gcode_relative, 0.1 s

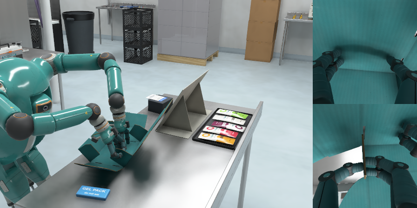R 593 -141 65, 50 11 -86, -7 99 8, 0, tips 0 -9 130, 12 5 131, -12 5 129. L 552 8 19, 14 -1 -99, -2 100 -2, 95, tips 0 57 145, 12 -57 146, -12 -55 147. Base. Camera 1009 -1302 797, -21 90 -37, 97 23 1

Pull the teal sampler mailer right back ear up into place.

T1 G91 G1 X-4.6 Y0.1 Z-3.2 A-0.1 B-0.7 C-0.2 S0.0
T2 G91 G1 X0.0 Y0.0 Z0.0 A0.0 B0.0 C0.0 S92.2
